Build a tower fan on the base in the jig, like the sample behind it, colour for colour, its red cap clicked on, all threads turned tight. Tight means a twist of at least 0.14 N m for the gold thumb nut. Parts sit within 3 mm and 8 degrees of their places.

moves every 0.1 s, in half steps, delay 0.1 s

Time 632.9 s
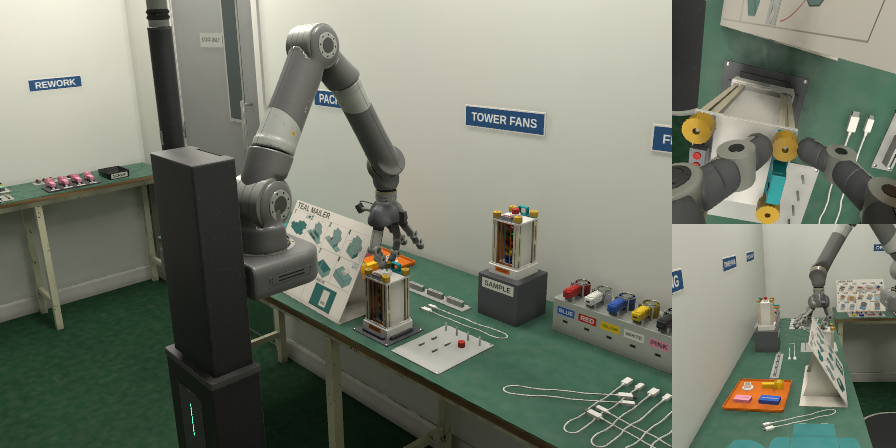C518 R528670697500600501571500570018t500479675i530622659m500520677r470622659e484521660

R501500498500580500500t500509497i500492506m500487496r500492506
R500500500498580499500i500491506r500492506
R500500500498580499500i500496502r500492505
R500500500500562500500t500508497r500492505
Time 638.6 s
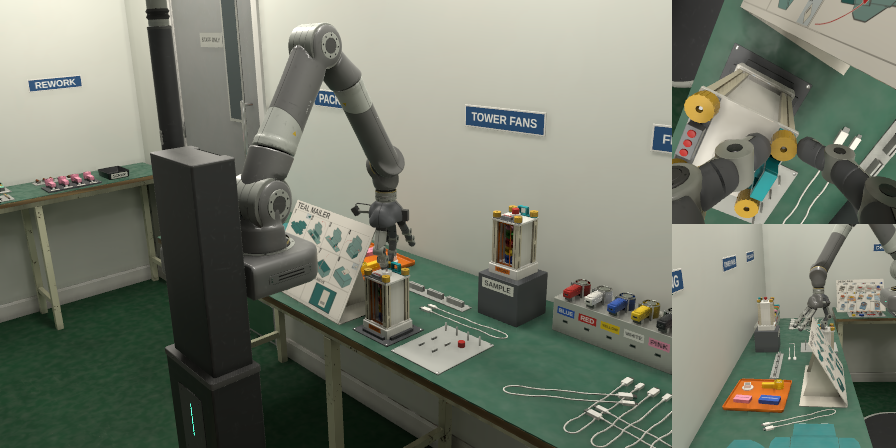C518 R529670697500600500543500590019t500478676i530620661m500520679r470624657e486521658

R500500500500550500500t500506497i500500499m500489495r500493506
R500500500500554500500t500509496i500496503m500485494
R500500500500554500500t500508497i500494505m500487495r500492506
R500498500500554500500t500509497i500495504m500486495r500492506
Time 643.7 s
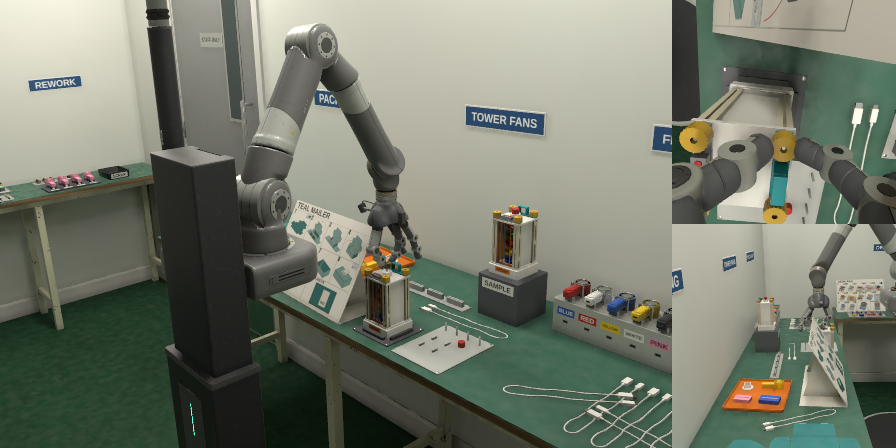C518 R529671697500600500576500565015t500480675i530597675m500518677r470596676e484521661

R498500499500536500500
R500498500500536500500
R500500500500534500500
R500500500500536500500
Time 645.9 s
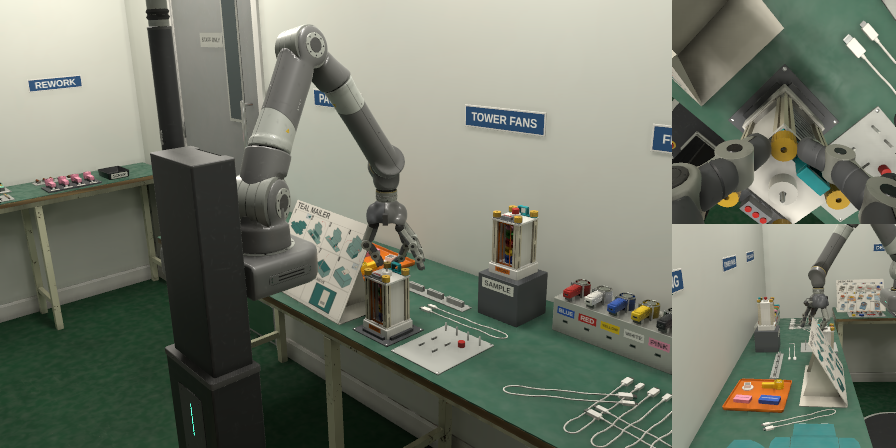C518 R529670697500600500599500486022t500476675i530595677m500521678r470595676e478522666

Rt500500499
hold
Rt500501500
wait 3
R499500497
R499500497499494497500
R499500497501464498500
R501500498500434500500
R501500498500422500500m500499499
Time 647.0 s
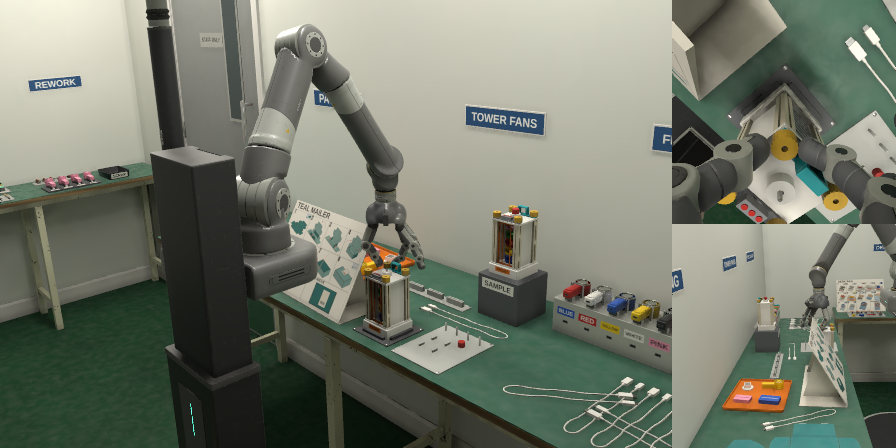C518 R528670696501600500600499498022t500477675i530594677m500521678r470595676e478522665

R499500502500418500500
R499500502500418500500i500507497m500501500r500507497
R500498500500420500500
R500500500499420502500i500506497
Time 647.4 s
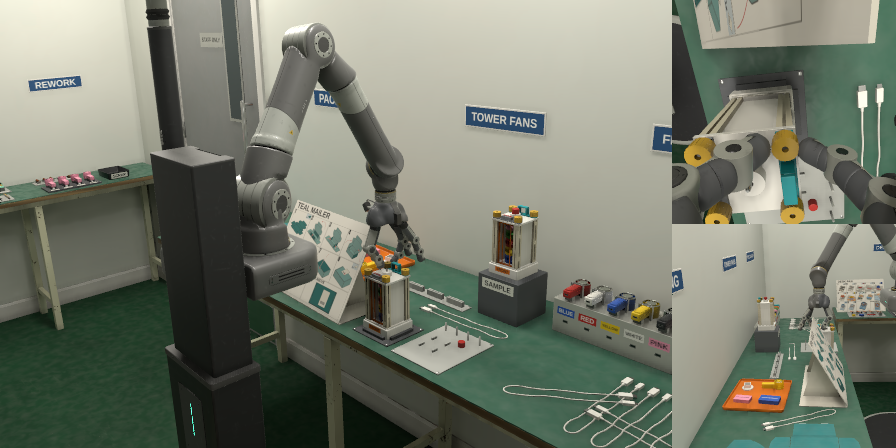C518 R529671696501600500582499557022t500477675i530596676m500522678r470596676e483521661

R500500500499424502500
R500500500500454500500r500501499
hold
Rt500499500i500510494r500510494
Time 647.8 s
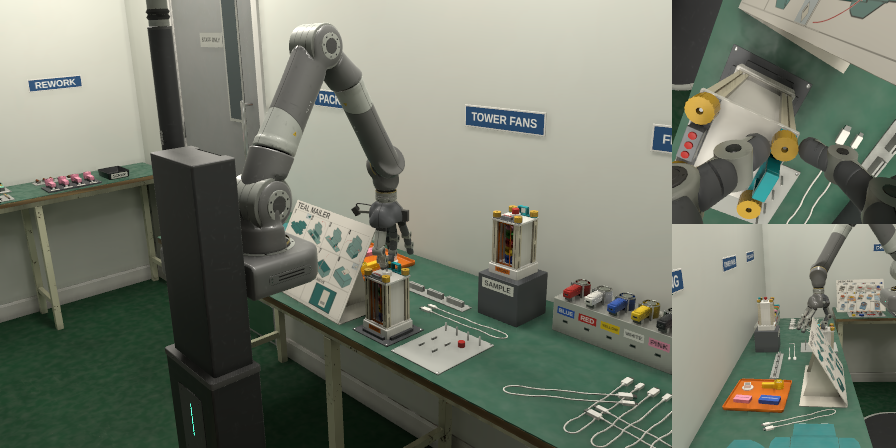C518 R529670696500600500544500590022t500477675i530602673m500522678r470602673e486521657

hold
R501500498500500500500t500503501i500521485m500496500r500521485
hold
R502500501m500501500
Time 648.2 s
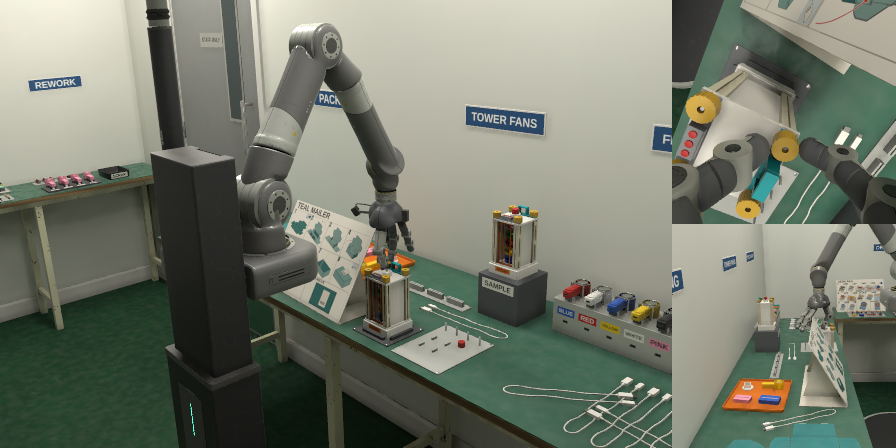C518 R529670696500600500543500590022t500477675i530614666m500522678r470614666e486521657

Rt500505500m500501500
Rt500505498m500492497r500500499
Rt500513495i500497503m500478492r500497503
Rt500520491i500493506m500467485r500493506
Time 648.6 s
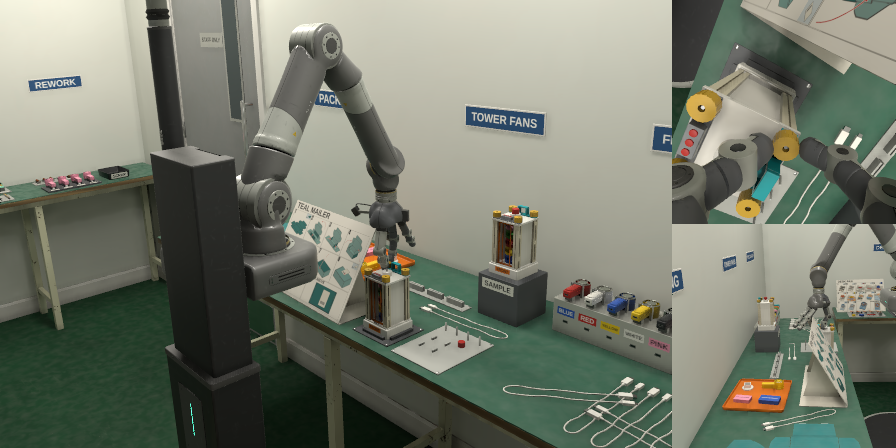C518 R529670696500600500543500590019t500480676i530624658m500522678r470624658e487521657

Rt500521490i500491507m500466484r500492506
Rt500522490i500492506r500492506
R500498500500504500500i500492506r500492506
R500498500500516500500t500520491i500492505m500470486r500492505
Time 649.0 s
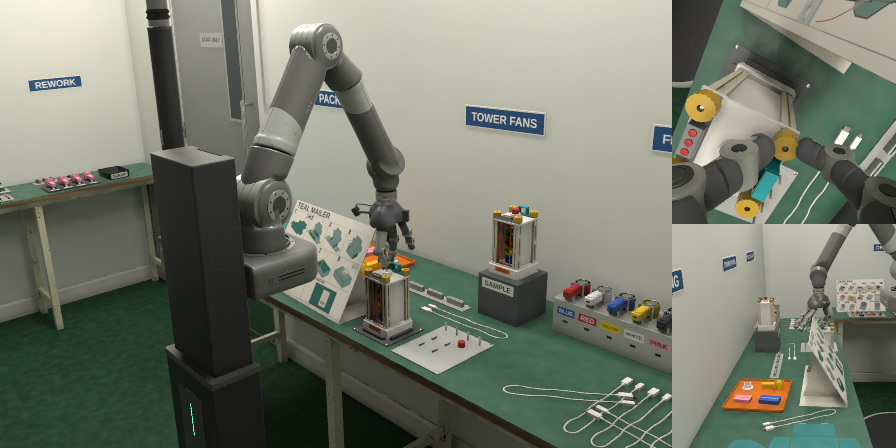C518 R529671696500600500543500590015t500481675i530615665m500519677r470615665e487521657

R499498502500530500500t500514494i500492505m500478491r500492505
R499498502500538500500t500509497i500492505m500485495r500492505
R500498500500540500500t500511496i500492505m500483494r500492505
R500500500500538500500t500513495i500492504m500479492r500492505e487502514
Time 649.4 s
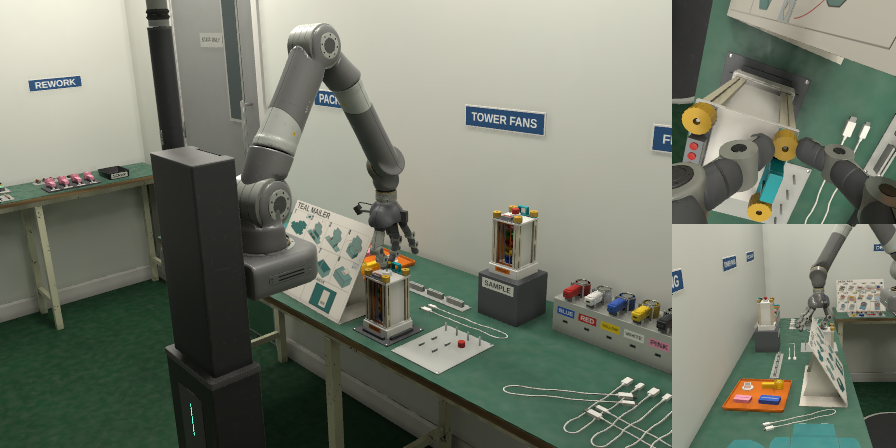C518 R529670696500600500560500580016t500480676i530606671m500519678r470606671e485521659

R500500500500538500500t500515494i500495502m500477491
R499500502500538500500i500497501m500477490
R500500500500536500500t500516493i500496502m500477490r500499500
R500500500500528500500m500476490
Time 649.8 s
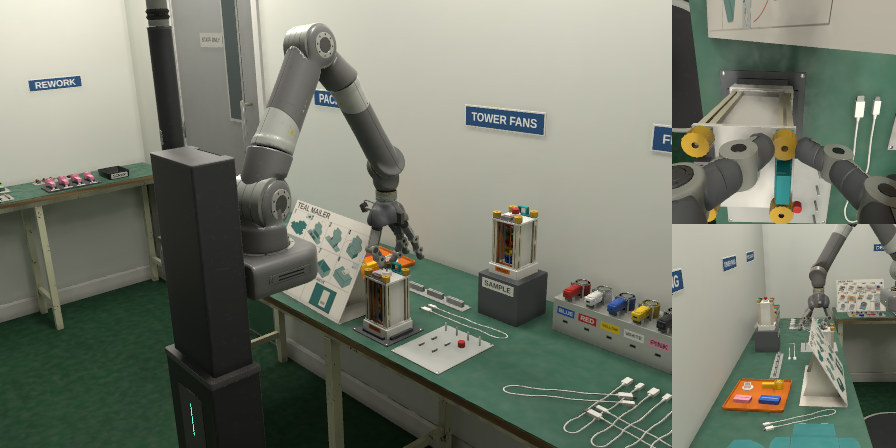C518 R529670696500600500581500559015t500480676i530598675m500519678r470599675e483521661

R500500500500518500500t500519492m500473488
R500498500500514500500t500520491m500469485r500498501
R500500500500514500500t500522490m500467484r500497501
R500500500500514500500
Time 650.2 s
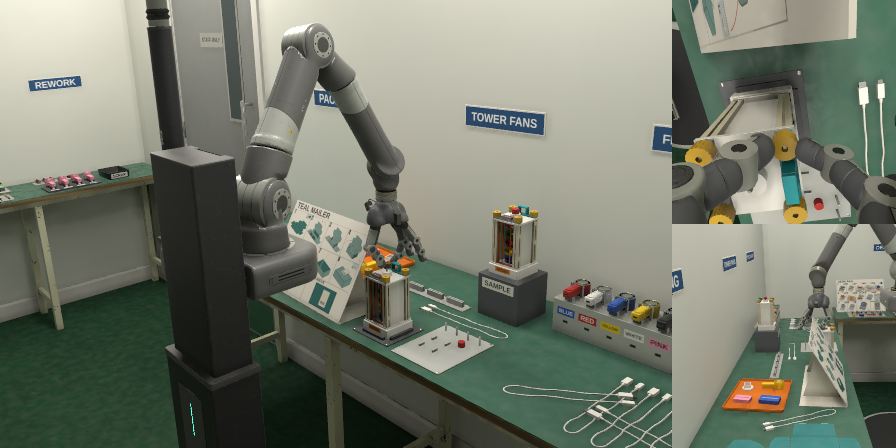C518 R529670696500600500590500545015t500481675i530595677m500519678r470598675e482521662

R500498500500512500500
R500500500500512500500
R500500500500514500500
R500498500500514500500
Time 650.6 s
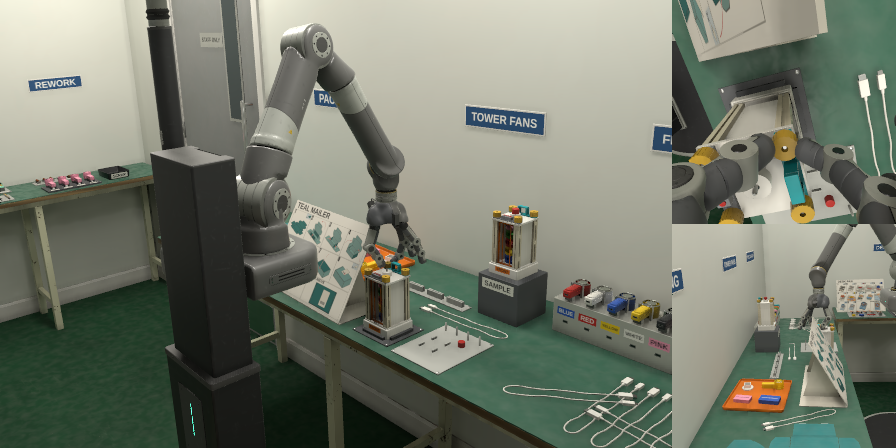C518 R529670696500600500593500536015t500481675i530595677m500519678r470595676e481521663

R500500500500514500500
R500500500500498500500
hold
hold
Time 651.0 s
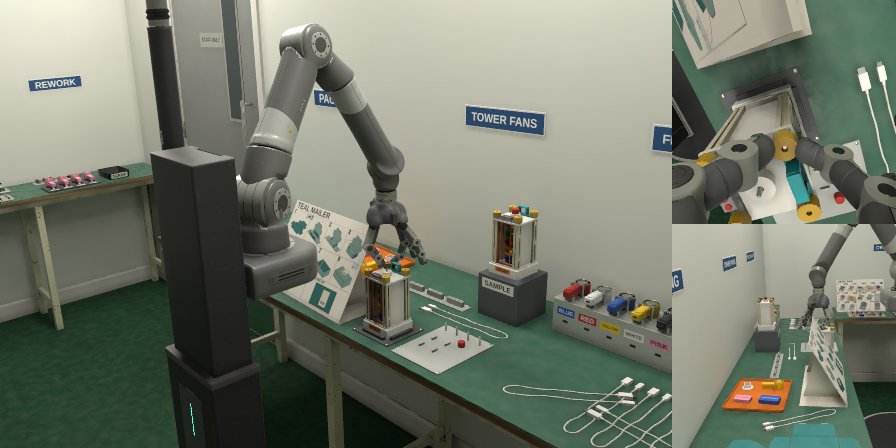C518 R529670696500600500595500531015t500481675i530595677m500519678r470595676e481521663

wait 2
Rt500518493m500473488
Rt500507497m500489496
Rt500499500m500501500
Rt500498500m500502500
Rt500497500m500503500
Rt500497500
Rm500502500
Rt500498500i500507497m500501500r500507497
Ri500517491r500517491
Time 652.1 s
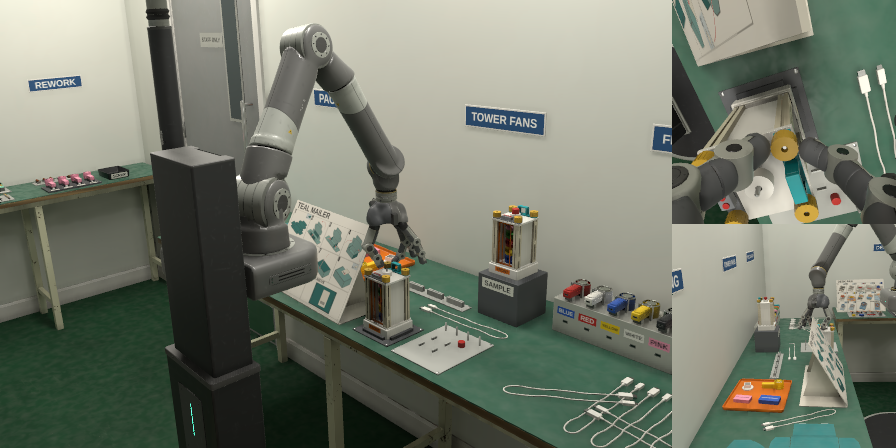C518 R529670696500600500595500532023t500476676i530595677m500522678r470595676e481521663

Rt500499500i500521487r500517490
Rt500499500i500518487r500516489
Ri500511491r500514489
Ri500509493r500511491
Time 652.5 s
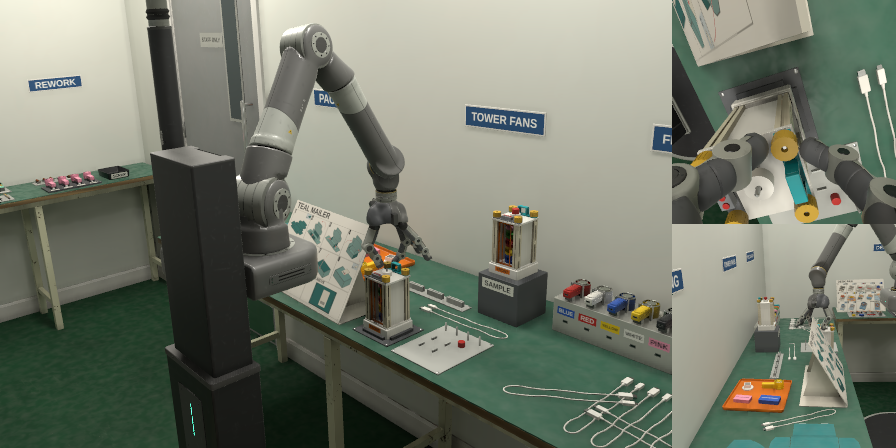C518 R529670696500600500595500532025t500475676i530615665m500523678r470613666e481521663

Ri500506495r500507494
Ri500504497r500504497
R500500500500496500500
R500500500500460500500i500503497
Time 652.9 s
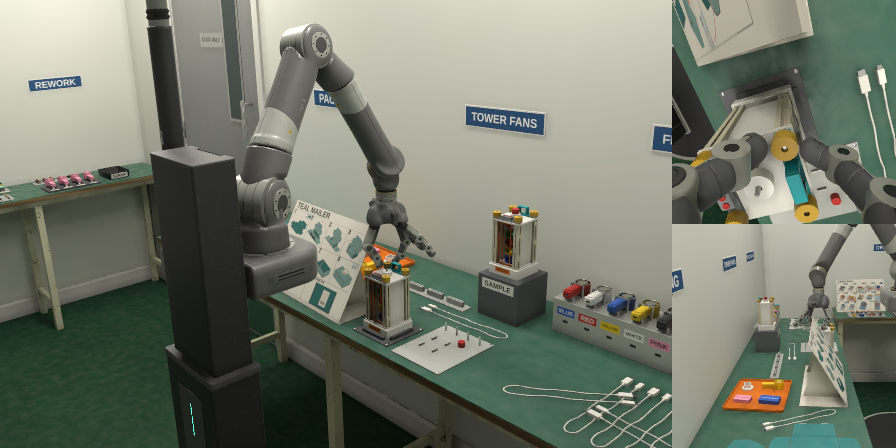C518 R529670696500600500595500532025t500475676i530623659m500523678r470624657e481521663

R501500498500420500500i500501498
R503498499500402500500i500501499
R502498501500402500500i500503497
R500500500500436500500i500503497
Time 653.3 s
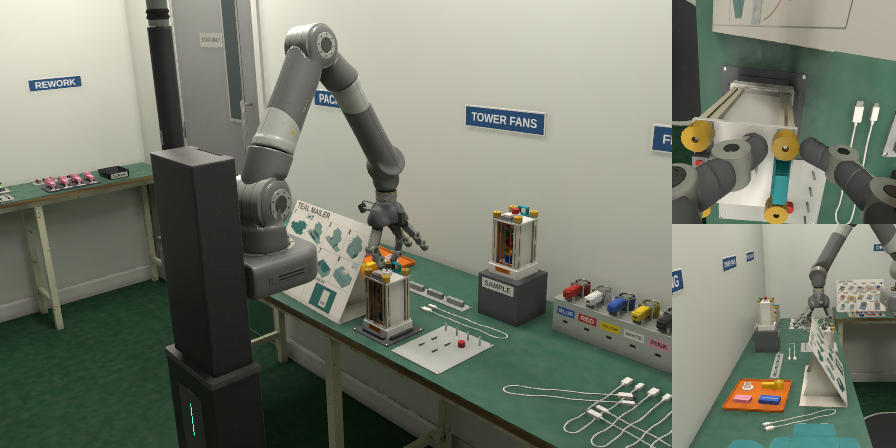C518 R529670696500600500567500574025t500475676i530621660m500523678r470625657e484521660

Ri500504496
R500500500500498500500
hold
Rt500503500i500503497m500497500
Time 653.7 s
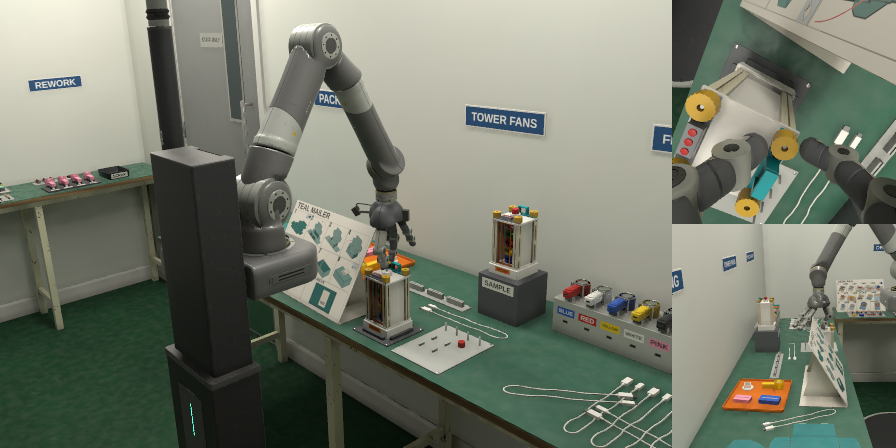C518 R529670696500600500544500590025t500475676i530622660m500523678r470625657e486521658

Rt500505500m500495500
hold
Rt500505500m500499500
Rt500503499m500494498r500499501
Rt500511495i500501499m500481492r500494505
R499502502t500519491i500497502m500469485r500493506
Rt500521490i500494505m500466483r500492506
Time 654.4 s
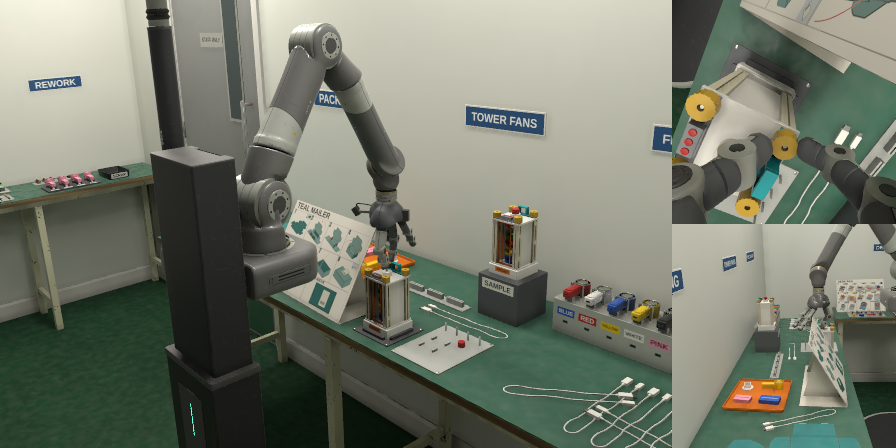C518 R529670696500600500544500590017t500479676i530620661m500520678r470623658e486521658

Rt500521491i500493505r500492506
Ri500495503r500492506
R498500499499502502500i500496503r500492505
R498498499499516502500t500519492i500493504m500469486r500492505
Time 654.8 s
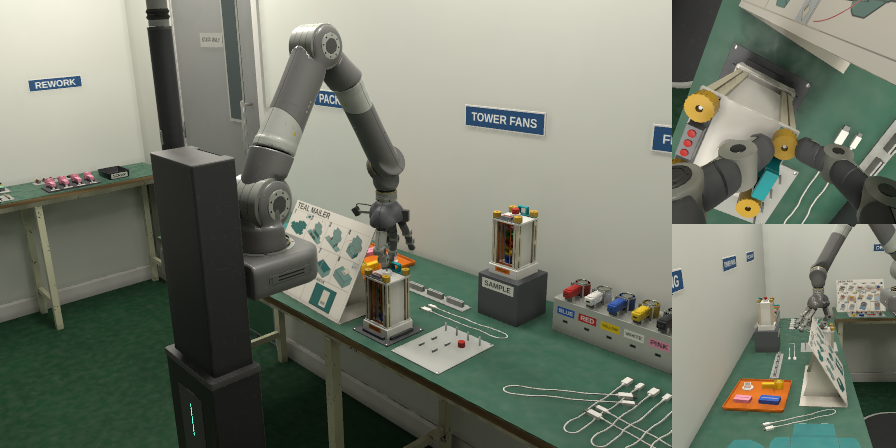C518 R529671697500600500544500590015t500480675i530611668m500518677r470613666e486521658

R498498499500532500500t500515494i500493504m500475489r500492505
R498500499500538500500t500516493i500496502m500473488r500492505
R500500500500540500500i500496502r500492505
R500500500500542500500i500495502r500493503
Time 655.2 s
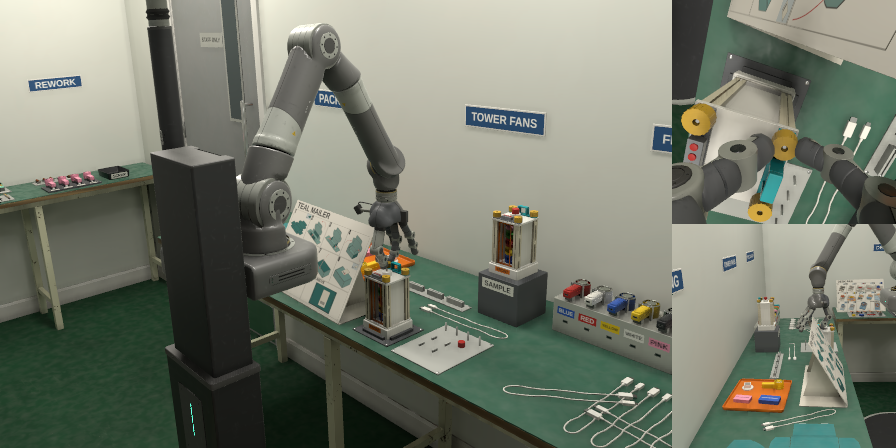C518 R529670697500600500561500579015t500480675i530604672m500518677r470603672e485521659

R500500500500540500500t500518492m500470485r500496502
R500500500500530500500t500520491i500495502m500467483r500498501
R500500500500520500500i500495502m500467484r500497501
R500500500501514498500r500498501
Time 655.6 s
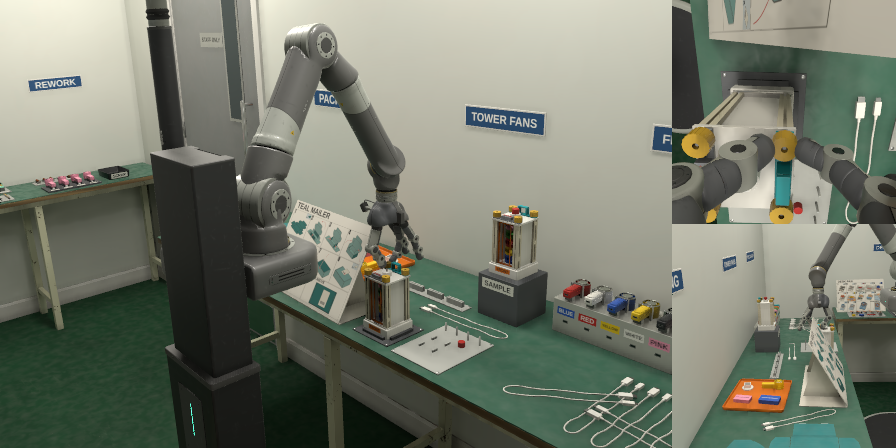C518 R529670697499600500580501560015t500480675i530598675m500518677r470597675e483521661

R500500500501514498500
R500500500500514500500
R500500500500514500500
R500500500500510500500
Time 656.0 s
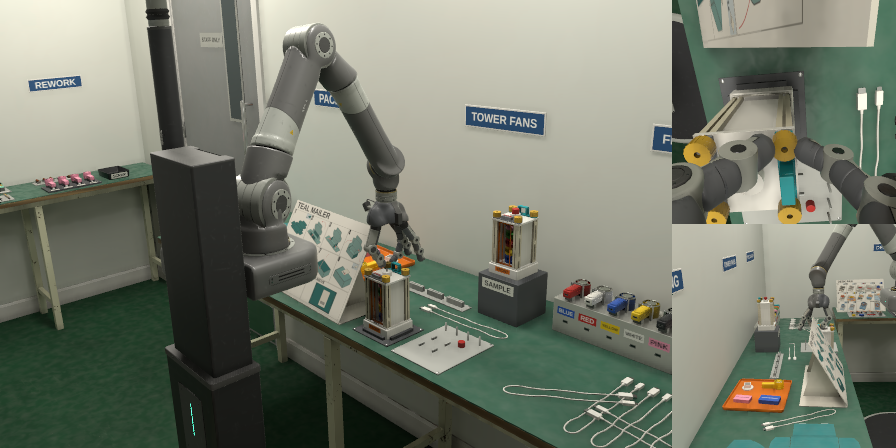C518 R529670697500600500586500552015t500481675i530595676m500518677r470595676e483521662

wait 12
Rt500511496m500481492
Rt500501500m500498500
Rt500499500m500501500
Rt500498500m500502500
Rt500498499m500502499
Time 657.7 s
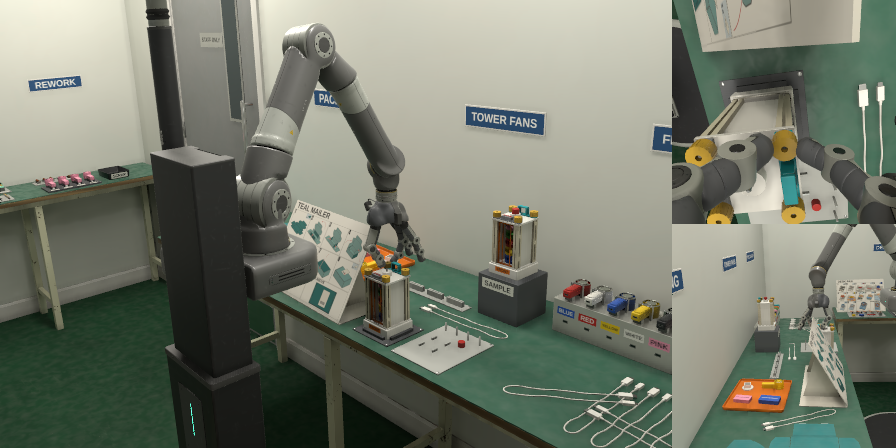C518 R529670697500600500588500547019t500479675i530595676m500521678r470595676e482521662

hold
Rt500499500
Rt500499500
hold
Ri500512494m500501501r500512493
Rt500498501i500517491r500517491
Ri500517490r500523486
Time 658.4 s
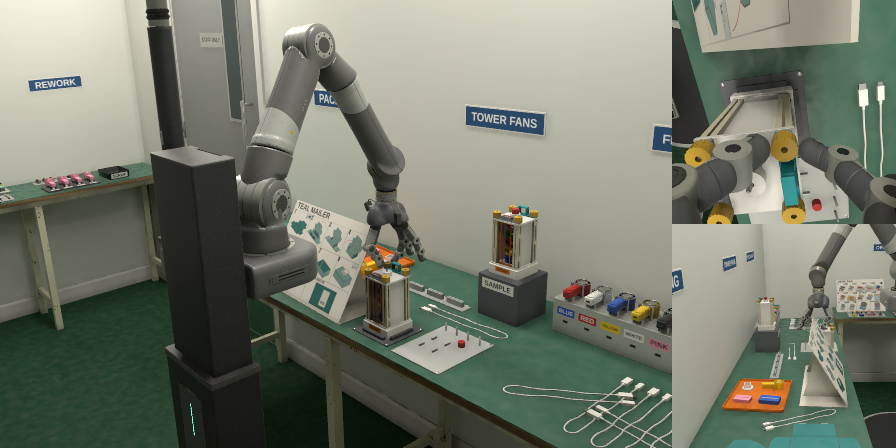C518 R529670697500600500588500547022t500477675i530597675m500522677r470597675e482521662

Rt500498501i500516489
Ri500513490r500511491
R501500498i500510492r500505496
R501500498500484500500i500506495r500505496
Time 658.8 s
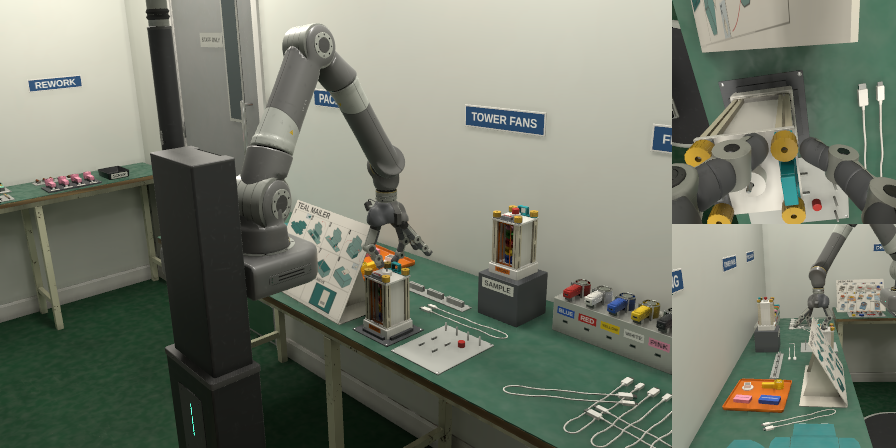C518 R529670697500600500588500547025t500475676i530620661m500523678r470620661e482521662

R500500500500452500500r500503497
R500500500500428500500
R501500498500420500500r500503497
R501500498502434501500r500504496
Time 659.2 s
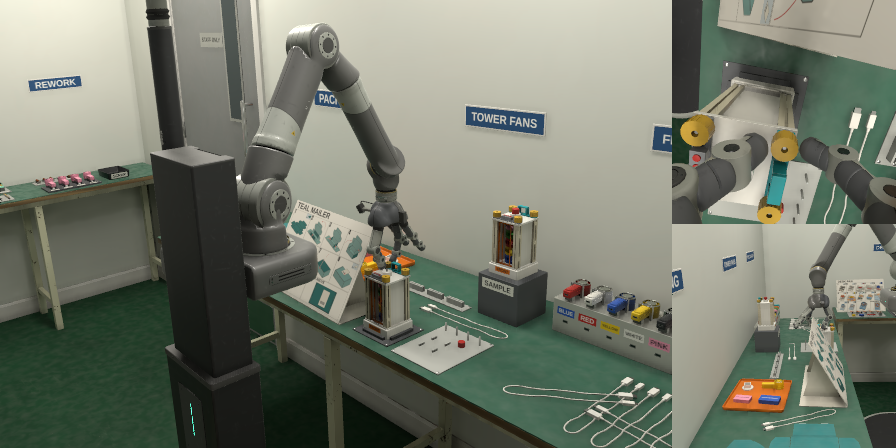C518 R529670697500600500563500578025t500475676i530624657m500523678r470621660e485521660

R500500500502468501500
Rr500505496
Rr500503497
Rr500503497
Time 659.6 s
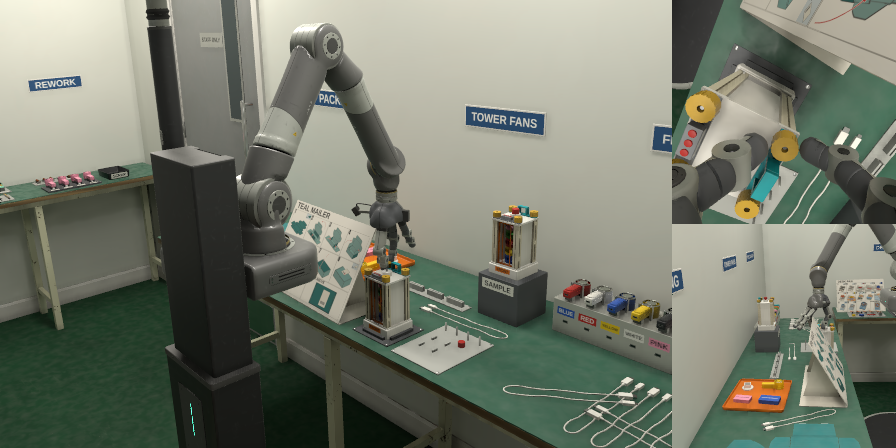C518 R529670696500600501544500590025t500475676i530624657m500523678r470623658e487521657

Rt500504500m500495500r500501499
R502500501498500499500
Rt500504500m500495500
Rt500504500m500500499
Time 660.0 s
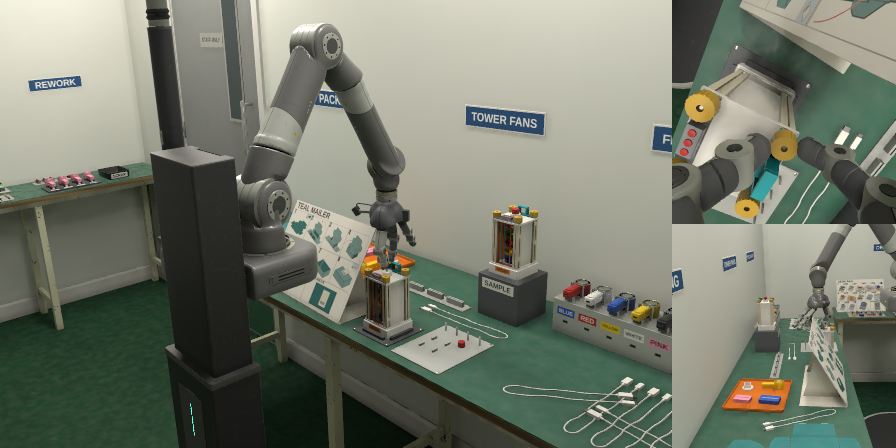C518 R529670697500600500544500590019t500477676i530624657m500520679r470625657e487521657

Rt500506498i500499501m500489496r500497502
Rt500514494i500494505m500476489r500493506
R500500500t500521490i500493506m500465482r500493506
Ri500492506m500467483r500492506
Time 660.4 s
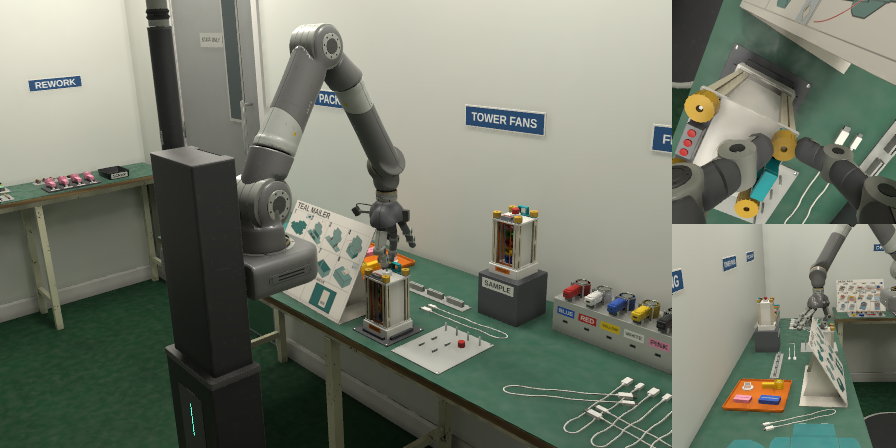C518 R529671697500600500544500590015t500479675i530621660m500518677r470621660e487521658

Rt500521491i500492506m500467484r500492506
R500498500500508500500i500492506r500492506
R500498500500522500500t500520491i500492505r500492505
R500498500500532500500i500492505r500492505
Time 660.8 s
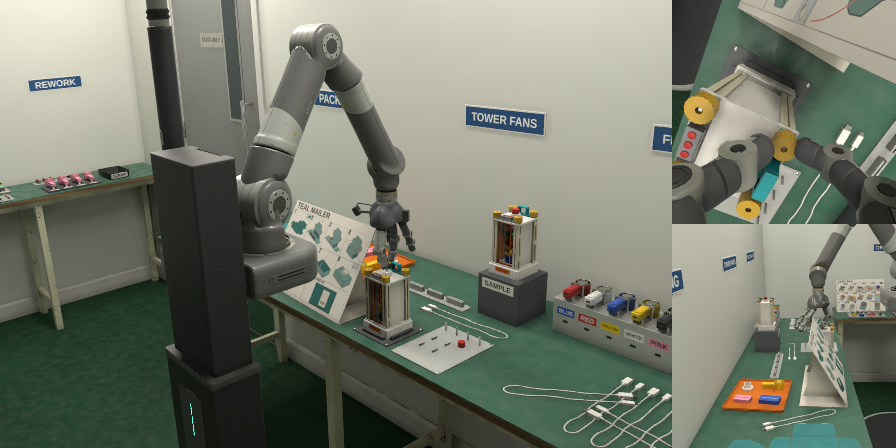C518 R529671697500600500546500589015t500480675i530613666m500518677r470613667e487521658

R498498499500538500500i500492505r500492505
R498498499500538500500i500492505r500492505
R500498500500538500500i500492504r500492504
R497500501500534500500
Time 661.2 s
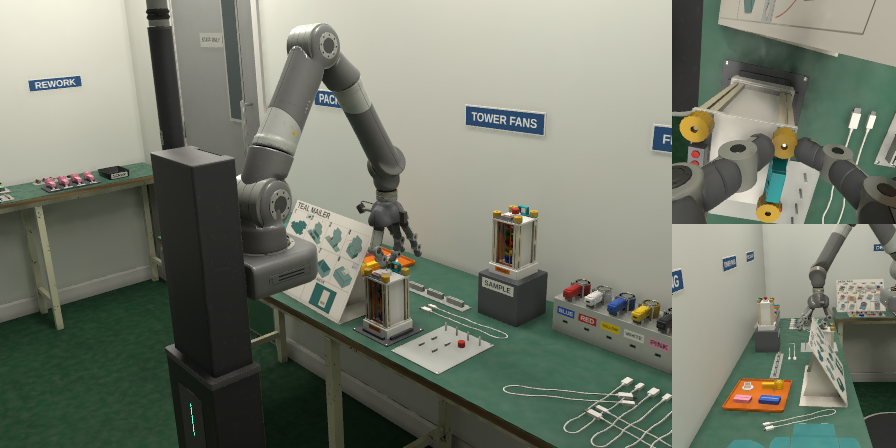C518 R529670696500600500568500574015t500480675i530603672m500518678r470603673e485521659

R498500499500524500500i500495502
R498500499500514500500i500496502r500497501
R500500500500512500500
R500500500500514500500
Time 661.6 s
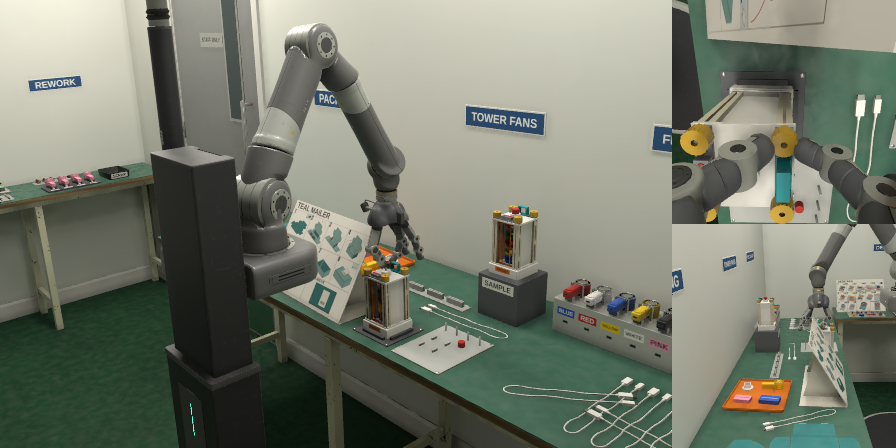C518 R529670696500600500581500559014t500480675i530595676m500518677r470596676e484521661

R499500502500514500500
R499500502500510500500
R499500502500506500500
Rt500519492m500474487
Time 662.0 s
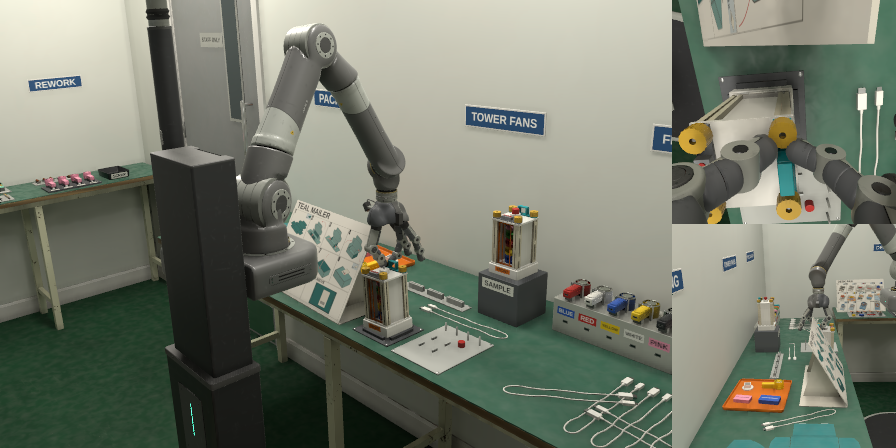C518 R529670696500600500585500552006t500483674i530594677m500512676r470595676e483521661

hold
hold
R500500500
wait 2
Rt500510496m500484493
Rt500501500m500498500
Rt500499500m500501500
Rt500498500m500502500
Rt500497499m500503499
Rt500495500i500507497m500506500r500507497
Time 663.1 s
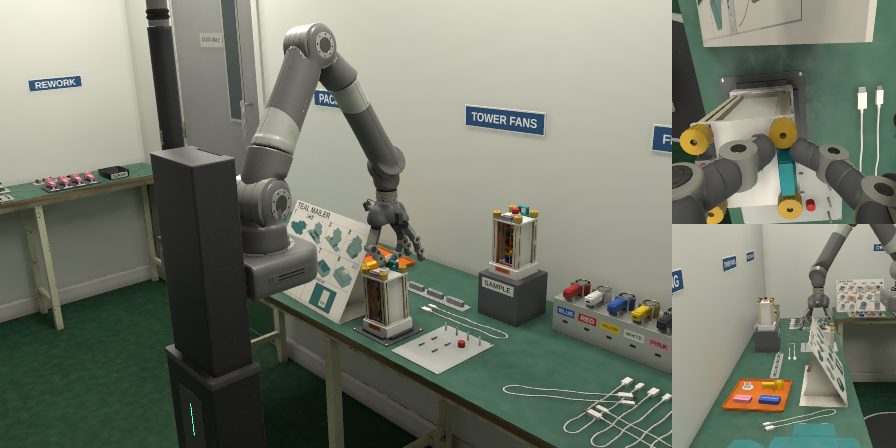C518 R529670696500600500586500552011t500481675i530594677m500515677r470595676e483521661

Rt500493501i500517491m500508501r500518490
Rt500493501i500523486m500508501r500520488
Ri500520487m500506501r500518488
Rt500499501i500513490m500502501r500513490
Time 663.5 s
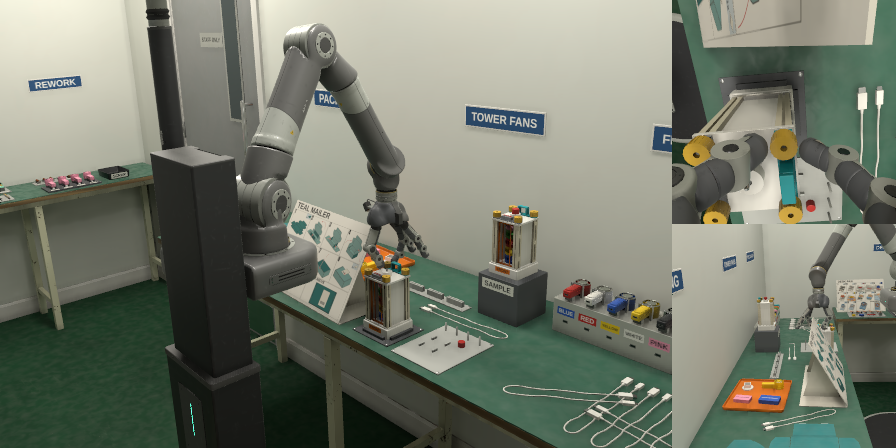C518 R529670697500600500586500552026t500474675i530613666m500524677r470612666e483521661

Ri500508493m500499501r500509493
Rm500498500
Rt500501500r500503498
R500490500t500499500i500502499m500501500
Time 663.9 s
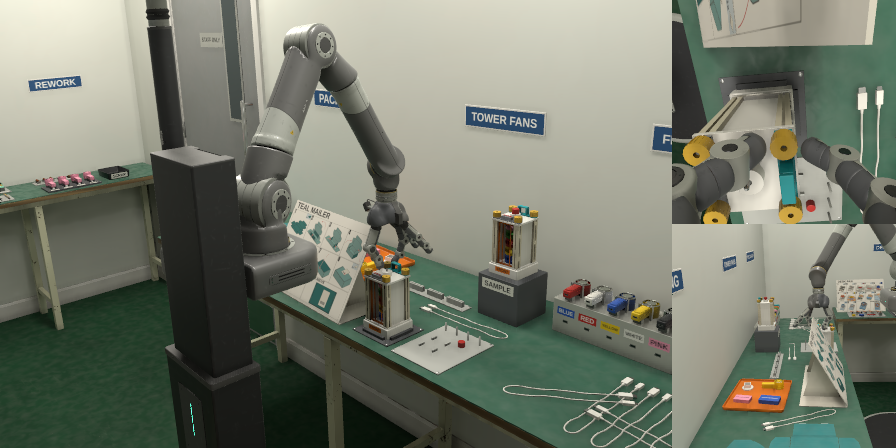C518 R529670696500600500586500552027t500473676i530623658m500524678r470624658e483521661

R500474500t500499500
R506458494500506500500
R519448481500520500500r500501499
R538456464500532500500
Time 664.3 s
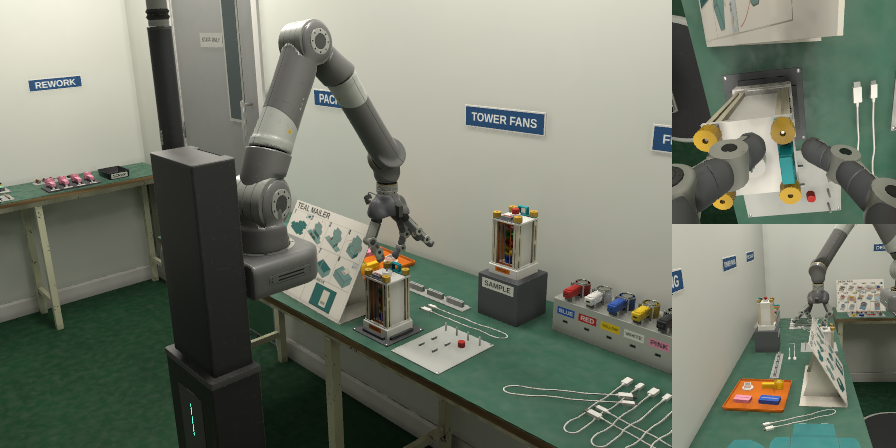C518 R530664695500600500588500548029t500473676i530625657m500525678r470624658e481519658

R559480444500544500500
R574500432500550500500e523508500
R579506430500548500500
R575506429500548500500
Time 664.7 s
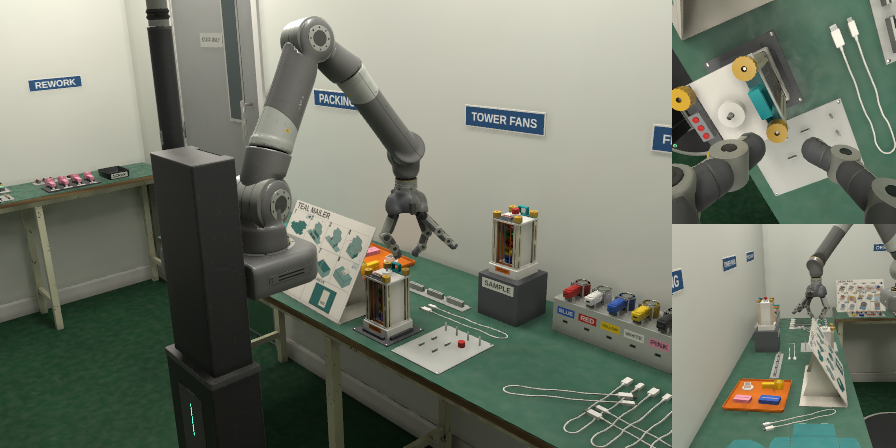C518 R544660683500600500599500516029t500473676i530625657m500525678r470623658e482517654

R575506429500548500500
R577508429498548499500
R577508429498548499500
R572514432501548498500
